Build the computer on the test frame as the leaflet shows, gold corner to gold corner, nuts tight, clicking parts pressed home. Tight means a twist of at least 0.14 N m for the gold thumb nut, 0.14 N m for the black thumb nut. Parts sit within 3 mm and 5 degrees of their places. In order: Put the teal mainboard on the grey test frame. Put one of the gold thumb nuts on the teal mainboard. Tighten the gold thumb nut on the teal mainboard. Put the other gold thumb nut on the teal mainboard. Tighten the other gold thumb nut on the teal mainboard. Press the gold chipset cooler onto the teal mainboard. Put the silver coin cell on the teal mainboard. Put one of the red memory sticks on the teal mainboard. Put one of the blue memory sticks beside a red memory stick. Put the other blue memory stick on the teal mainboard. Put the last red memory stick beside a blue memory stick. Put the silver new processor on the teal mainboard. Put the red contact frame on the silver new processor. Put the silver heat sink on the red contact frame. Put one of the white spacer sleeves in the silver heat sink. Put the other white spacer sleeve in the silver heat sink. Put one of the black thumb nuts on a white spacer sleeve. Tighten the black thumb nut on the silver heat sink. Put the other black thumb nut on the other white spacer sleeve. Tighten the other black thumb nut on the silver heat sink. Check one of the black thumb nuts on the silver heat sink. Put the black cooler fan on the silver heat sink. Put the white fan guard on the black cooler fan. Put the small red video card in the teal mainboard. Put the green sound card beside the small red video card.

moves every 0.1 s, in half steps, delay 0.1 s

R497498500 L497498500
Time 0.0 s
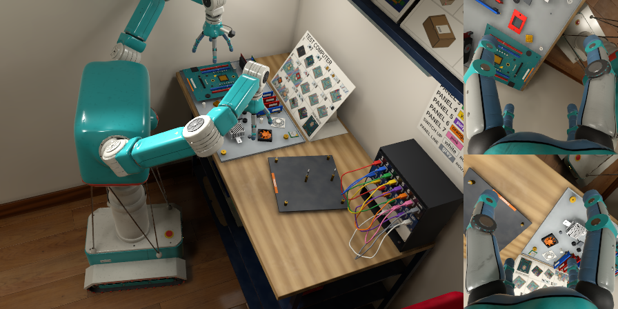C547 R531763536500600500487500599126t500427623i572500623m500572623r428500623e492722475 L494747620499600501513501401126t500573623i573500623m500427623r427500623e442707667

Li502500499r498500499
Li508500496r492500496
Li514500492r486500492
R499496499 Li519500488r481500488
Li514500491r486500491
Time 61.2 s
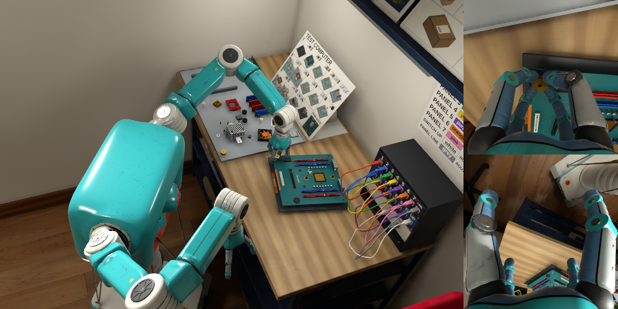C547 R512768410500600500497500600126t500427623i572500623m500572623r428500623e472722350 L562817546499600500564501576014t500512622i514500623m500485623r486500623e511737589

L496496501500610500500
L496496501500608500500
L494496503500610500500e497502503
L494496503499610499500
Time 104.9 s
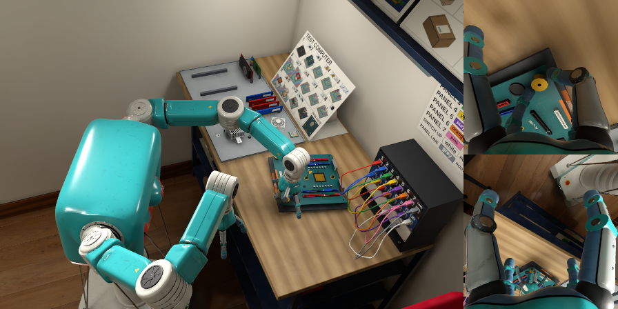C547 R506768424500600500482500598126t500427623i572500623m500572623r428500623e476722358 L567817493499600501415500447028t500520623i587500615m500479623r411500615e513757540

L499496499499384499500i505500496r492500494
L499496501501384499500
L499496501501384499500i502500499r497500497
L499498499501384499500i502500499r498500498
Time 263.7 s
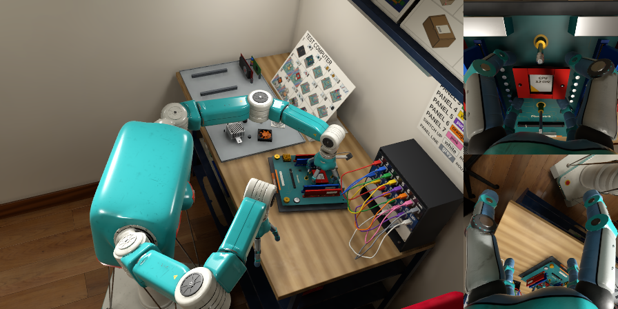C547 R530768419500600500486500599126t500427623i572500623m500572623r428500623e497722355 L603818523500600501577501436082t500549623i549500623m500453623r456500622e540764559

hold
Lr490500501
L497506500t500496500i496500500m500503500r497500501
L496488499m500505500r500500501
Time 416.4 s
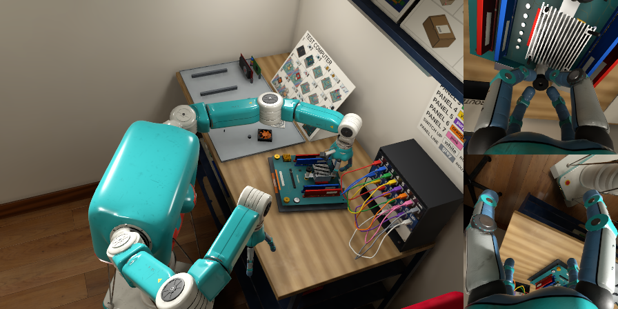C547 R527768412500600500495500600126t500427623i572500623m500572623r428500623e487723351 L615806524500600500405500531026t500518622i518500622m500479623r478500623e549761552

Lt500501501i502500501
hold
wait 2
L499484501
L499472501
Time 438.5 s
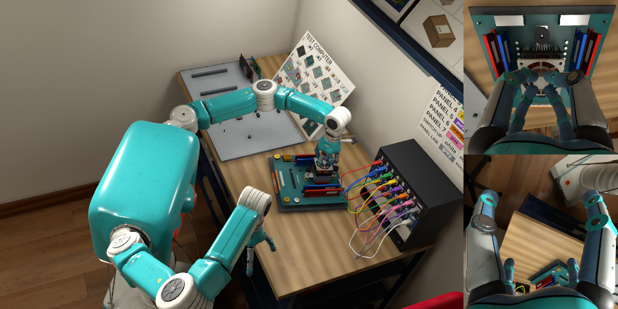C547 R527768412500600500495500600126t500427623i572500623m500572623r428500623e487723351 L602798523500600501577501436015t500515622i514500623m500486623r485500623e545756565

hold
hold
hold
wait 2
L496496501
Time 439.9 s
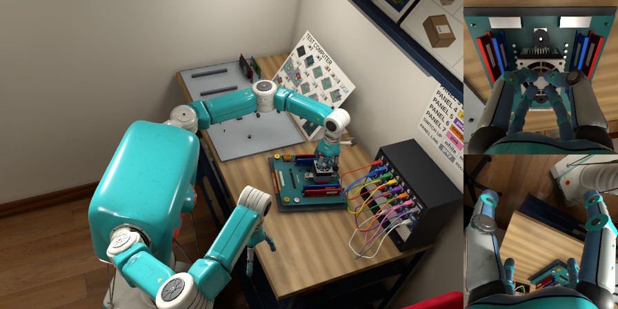C547 R527768412500600500495500600126t500427623i572500623m500572623r428500623e487723351 L603801523500600499577499436015t500515622i514500623m500486623r485500623e545758566

hold
L497498500
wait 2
L499504501
L499512501
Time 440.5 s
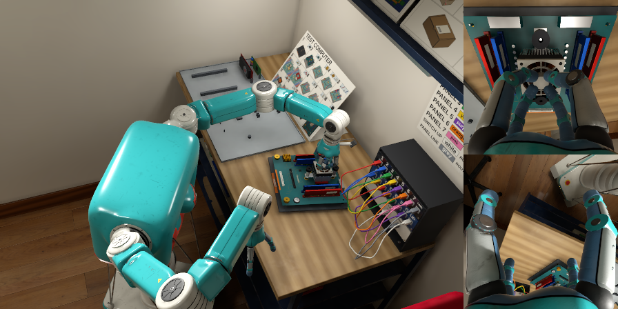C547 R526768412500600500495500600126t500427623i572500623m500572623r428500623e487723351 L603801523501600499577499436015t500515622i514500623m500486623r485500623e545758566

L499518501
L499524501
L499524501
hold
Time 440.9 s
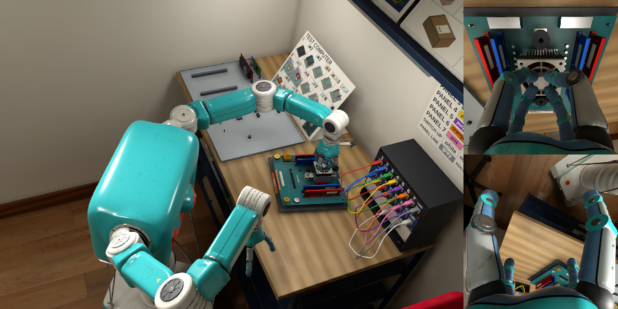C547 R526768412500600500495500600126t500427623i572500623m500572623r428500623e487723351 L603802523502600499577498436015t500515622i514500623m500486622r485500623e545759567

L499514501
L499506501
L499498501
L497490500
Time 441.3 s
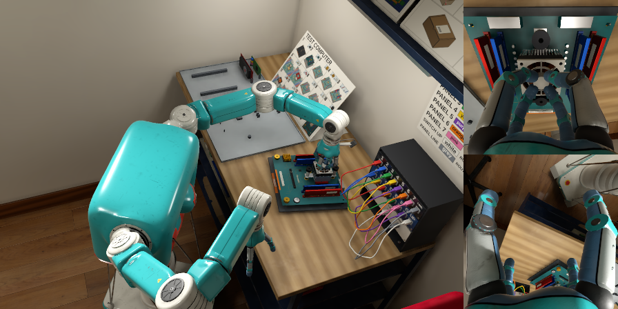C547 R526768412500600500495500600126t500427623i572500623m500572623r428500623e488723351 L603802523501600499577499436015t500515622i514500623m500486623r485500623e545759566

hold
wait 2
Lt500493496i488500494m500512494r512500494
Lt500501500i499500500m500500501r500500501
Lt500502500i501500500m500499500r499500500
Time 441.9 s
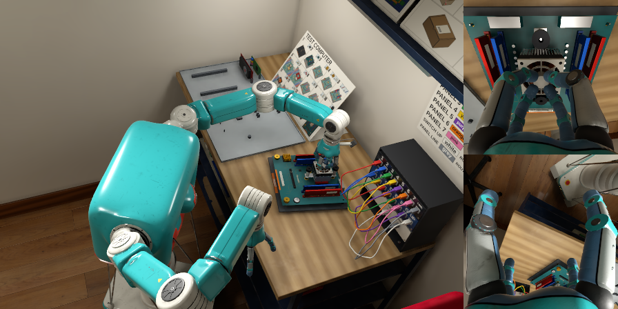C547 R527768412500600500495500600126t500427623i572500623m500572623r428500623e487723351 L603801523500600499577499436015t500515622i514500623m500486623r485500623e545758566

Lt500503500i502500499m500498499r498500499
Lt500503500i503500499m500497499r497500499
Lm500496500r496500500
Li505500500m500495500r496500500
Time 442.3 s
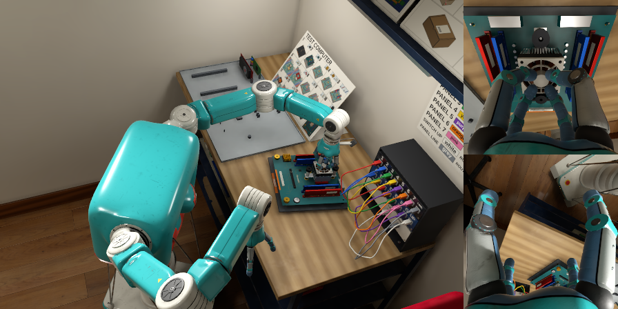C547 R526768412500600500495500600126t500427623i572500623m500572623r428500623e487723351 L602801523501600499577499436021t500518622i517500623m500484623r483500623e545758566

Lt500502500
hold
Lt500502500
Lt500501501
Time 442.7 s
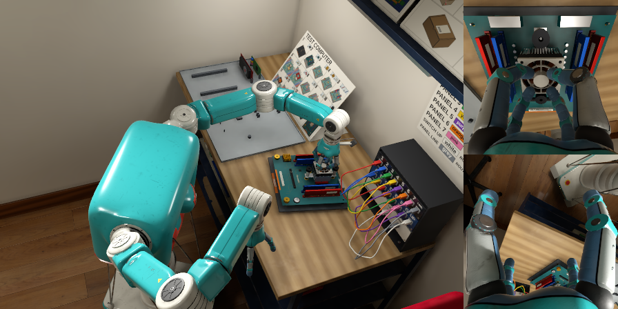C547 R527768412500600500495500600126t500427623i572500623m500572623r428500623e487723351 L602801523501600499577499436029t500521623i521500623m500479623r479500623e545758566

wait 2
L499472501t500504500i504500500m500496500r496500500
L497446503
L487432516500498500500
L476434535500496500500
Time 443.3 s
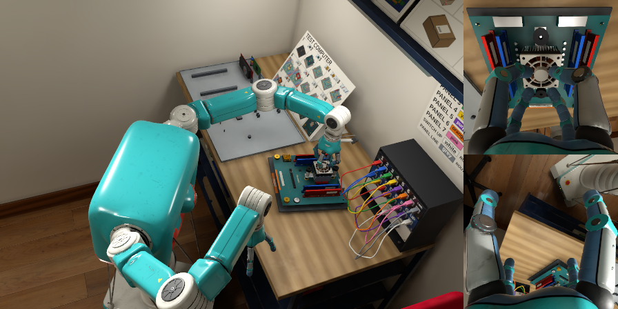C547 R527768412500600500495500600126t500427623i572500623m500572623r428500623e487723351 L602796523501600499577499436034t500524623i524500623m500476623r476500623e545756566

L461452565500494500500
L447472591500490500500
L438484602500488500500
L437486604500490500500
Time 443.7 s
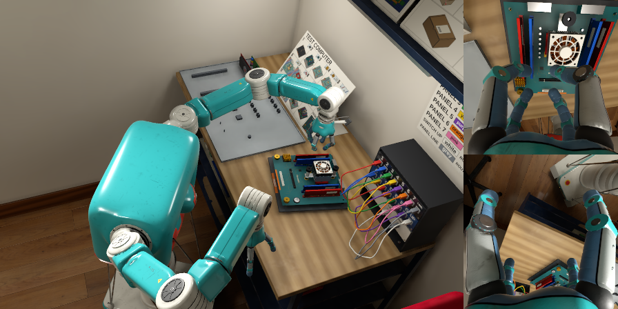C547 R527768412500600500495500600126t500427623i572500623m500572623r428500623e487723351 L594785537501600499580499440037t500525623i525500623m500475623r475500623e537751578

L436484602501490501500
L437484604501488501500
L437486604500488500500
L437486604500490500500
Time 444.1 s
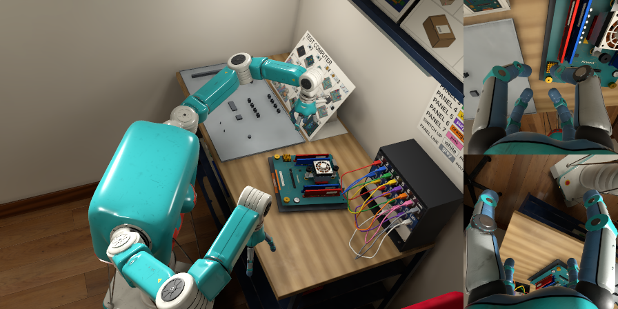C547 R527768412500600500495500600126t500427623i572500623m500572623r428500623e487723351 L580783560501600500585499447037t500525623i525500623m500475623r475500623e521749596

L437484604501490501500
L438484602501490501500
L438484602500490500500
L437486604500488500500
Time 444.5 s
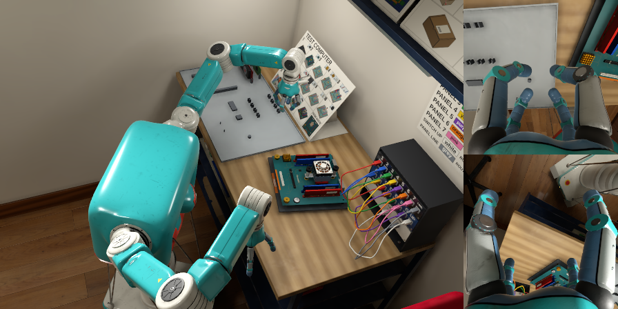C547 R526768412500600500495500600126t500427623i572500623m500572623r428500623e487723351 L566780582501600500589499454037t500525623i525500623m500475623r475500623e501745607

L437486604501488501500
L437486604501488501500
L437486604500490500500e434488505
L437484604500490500500
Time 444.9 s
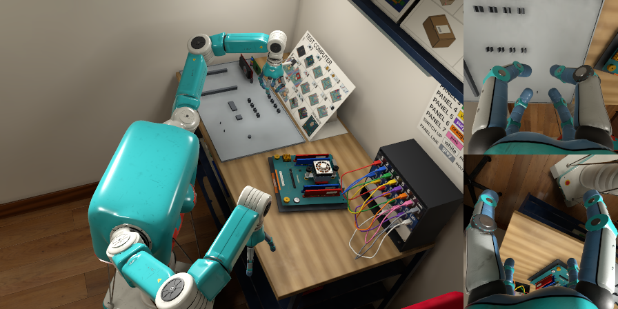C547 R526768412500600500495500600126t500427623i572500623m500572623r428500623e487723351 L553778605500600500593500462037t500525623i525500623m500475623r475500623e482740610

L437484604501490501500
L437486604501488501500
L437488604501488501500
L438486602501490499500
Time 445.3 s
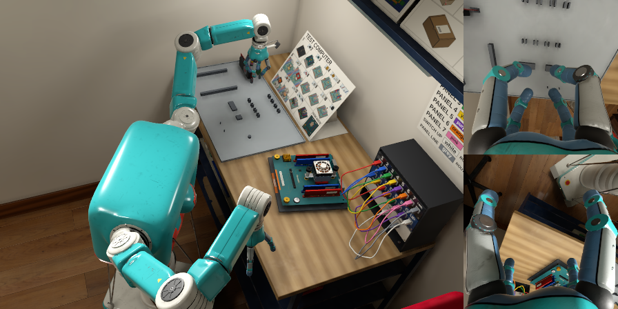C547 R526768412500600500495500600126t500427623i572500623m500572623r428500623e487723351 L539775628500600500595500470037t500525623i525500623m500475623r475500623e471738610

L440486598501490499500
L443486592501490501500
L454490572501492501500
L469494548501494501500
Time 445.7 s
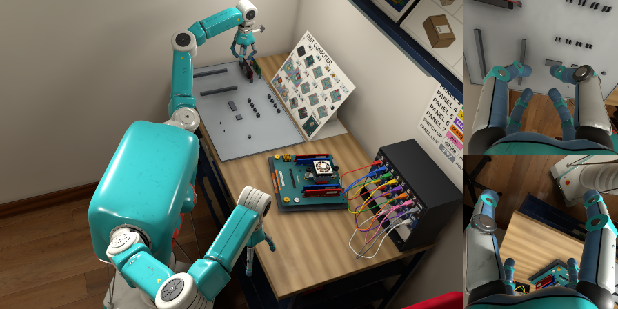C547 R526768412500600500495500600126t500427623i572500623m500572623r428500623e487723351 L525772650500600500598500478037t500525623i525500623m500475623r475500623e468737609

L483496526
L494496509
hold
hold
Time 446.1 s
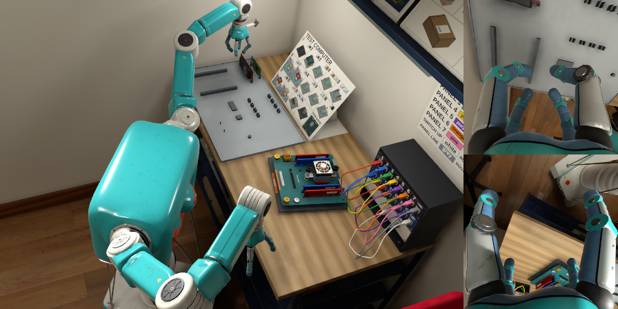C547 R526768412500600500495500600126t500427623i572500623m500572623r428500623e487723351 L521772657500600500598500480037t500525623i525500623m500475623r475500623e470738610

hold
hold
L500498500
hold
hold
L500498500
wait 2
B500500498
B500500491
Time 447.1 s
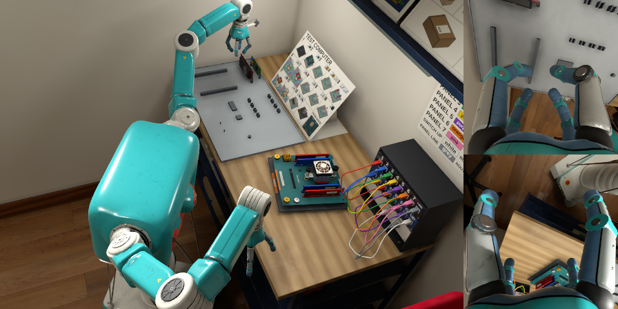C547 R526768412500600500495500600126t500427623i572500623m500572623r428500623e487723351 L521772656500600501598500480037t500525623i525500623m500475623r475500623e470738610

B500500479
L500498500 B500500467
L501498499 B500499459
R500498497 B500498451
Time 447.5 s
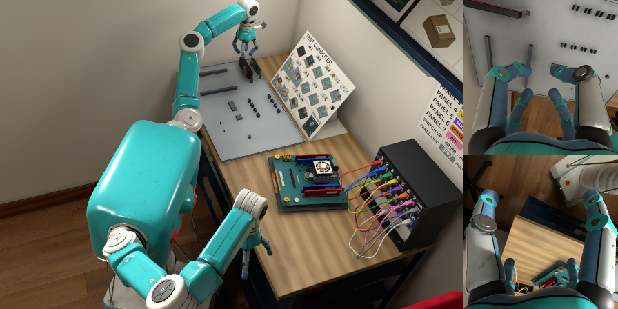C547 R523768409500600500500500600126t500427623i572500623m500572623r428500623e481723350 L531772653500600501597500475037t500525623i525500623m500475623r475500623e477738609

R499498499 B500497442
L500498500 B500496435
L501498499 B500494430
B500492426
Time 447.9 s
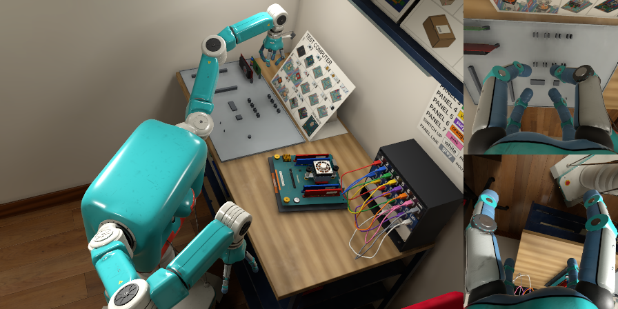C547 R512768398500600500517500599126t500427623i572500623m500572623r428500623e461723347 L561772637500600501591500460037t500525623i525500623m500475623r475500623e500738603

R499498499 B500490423
B500488422
B500486423
B499484424
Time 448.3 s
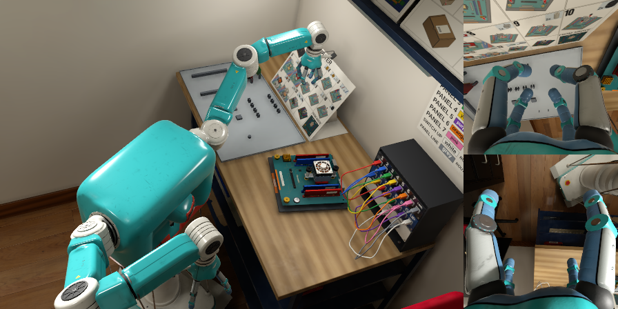C547 R494768386500600500539500592126t500427623i572500623m500572623r428500623e433723348 L596772608500600501580500440037t500525623i525500623m500475623r475500623e530738588

B499482430
B499480433
B499478440
Le499506504 B498476448
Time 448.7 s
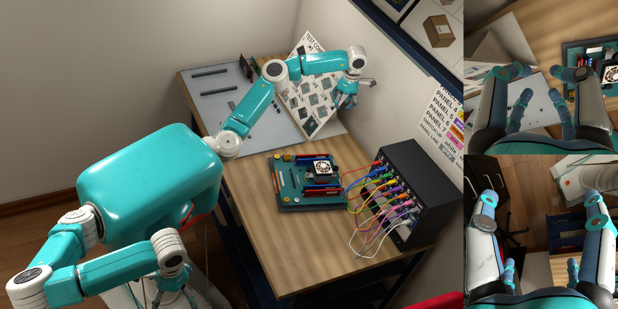C547 R475768378500600500559500581126t500427623i572500623m500572623r428500623e407723355 L625772571500600501564500423037t500525623i525500623m500475623r475500623e556738567

B498474457
L499498504 B498472464
B497471474
B496470482
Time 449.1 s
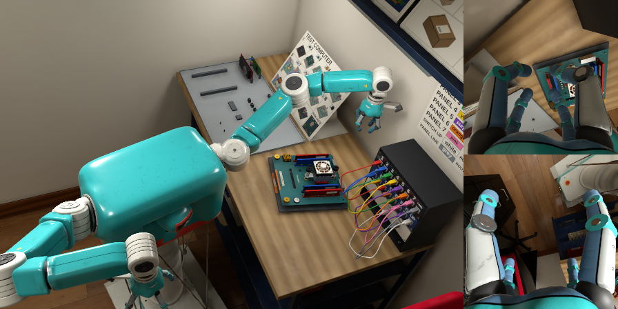C547 R462768375500600500570500571126t500427623i572500623m500572623r428500623e391723362 L639772543500600501552500415037t500525623i525500623m500475623r475500623e570738550

L497498509 B496469487
R500496503 B492469493
R500498500 B481468498
B468470484
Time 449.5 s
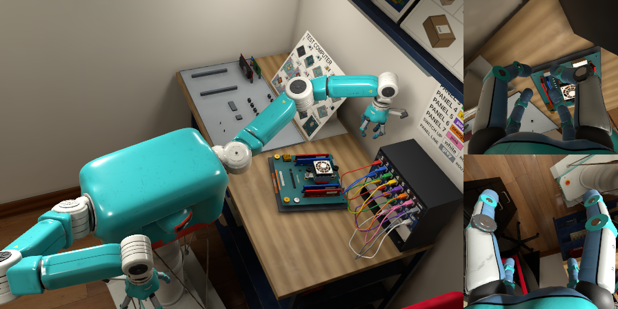C547 R462769374500600500571500571126t500427623i572500623m500572623r428500623e391723363 L639772542500600501551501414037t500525623i525500623m500475623r475500623e570738550

B458472476
B449473476
L500498500 B441474476
B436476476
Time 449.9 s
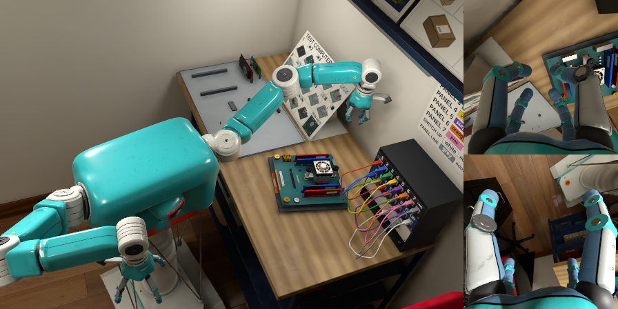C547 R455768388500600500569500572126t500427623i572500623m500572623r428500623e384723375 L630772559500600501553501415037t500525623i525500623m500475623r475500623e560738565

B433477476
B433478476
B436479476
B441480476
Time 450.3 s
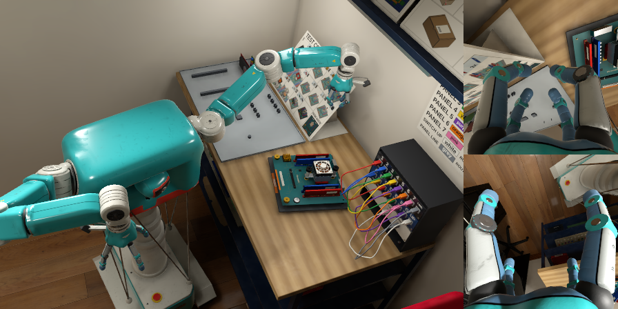C547 R440768411500600500569500572126t500427623i572500623m500572623r428500623e369723398 L615772582500600501553500415037t500525623i525500623m500475623r475500623e546738588

B449481476
B459481476
B470481476
B482482477
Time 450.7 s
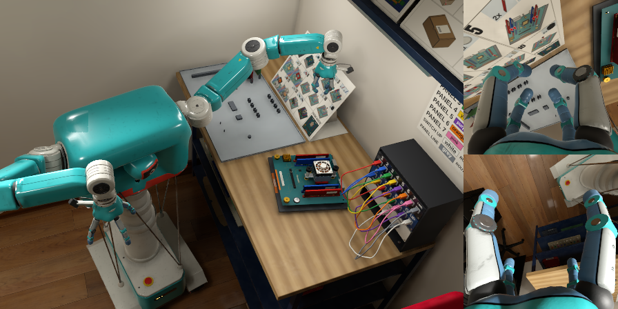C547 R429768429500600500569500572126t500427623i572500623m500572623r428500623e358723415 L604772599500600500553500415037t500525623i525500623m500475623r475500623e535738605

B492482481
L503498494 B496482496
L501498501 B497482519
R501494507 L497498511 B498482538
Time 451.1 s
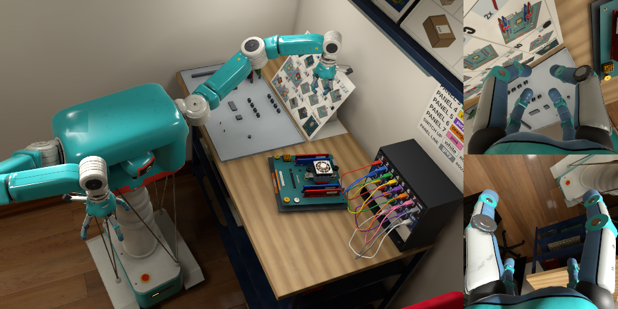C547 R425769430500600500571500570126t500427623i572500623m500572623r428500623e354723419 L604772597500600501551501414037t500525623i525500623m500475623r475500623e535738605

B497483552
L500498500 B497484564
L499498504 B498485569
R499498501 B497487572
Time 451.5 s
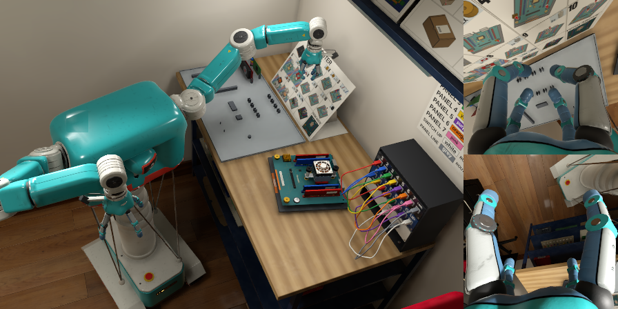C547 R438768433500600500561500580126t500427623i572500623m500572623r428500623e369723412 L591772624500600501563501422037t500525623i525500623m500475623r475500623e522738621

B497489575
L497498503 B498491573
R501498499 L500498500 B498494572
B498495572
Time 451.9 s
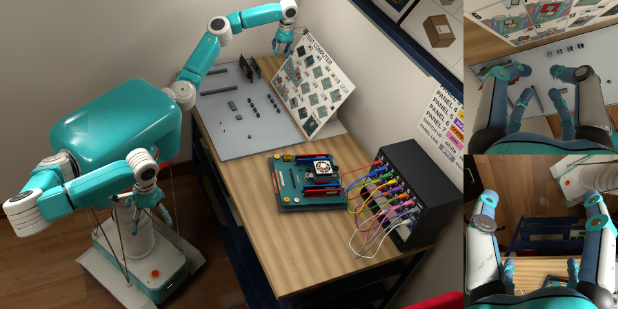C547 R457768440500600500542500591126t500427623i572500623m500572623r428500623e394723404 L566772658500600501578500437037t500525623i525500623m500475623r475500623e498738641

B498497564
B499500554
L503498497 B500501544
R500498500 B500502534
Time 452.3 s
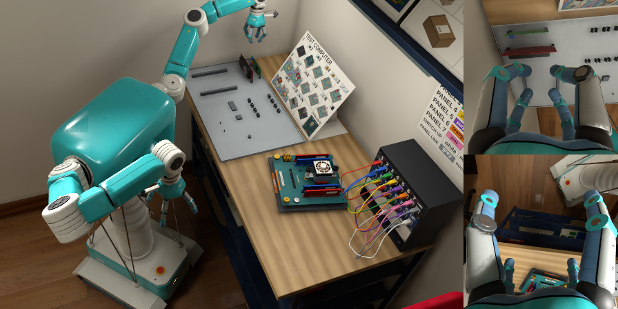C547 R472768449500600500525500597126t500427623i572500623m500572623r428500623e417723402 L537772684500600501588500453037t500525623i525500623m500475623r475500623e475738654

B500503522
L500496500
R496498499 L501496499
hold
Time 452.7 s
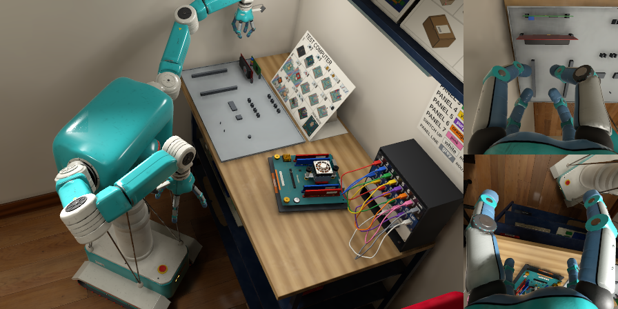C547 R477768452500600500518500598126t500427623i572500623m500572623r428500623e425722402 L527772691500600501591500459037t500525623i525500623m500475623r475500623e466738658

hold
hold
L504522499 B500500500
L508548497
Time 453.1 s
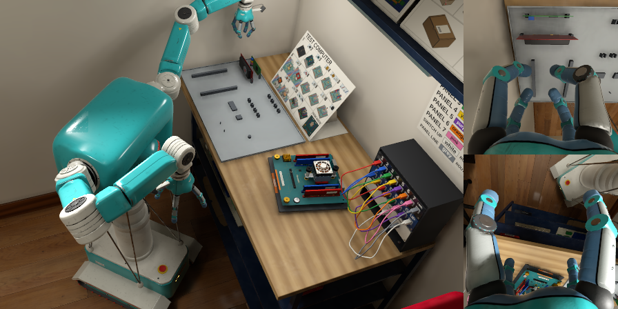C547 R477768452500600500518500598126t500427623i572500623m500572623r428500623e425723402 L527772691500600501591500459037t500525623i525500623m500475623r475500623e467738658

L514574497
L517592494
L518596493500502500500
L517590494
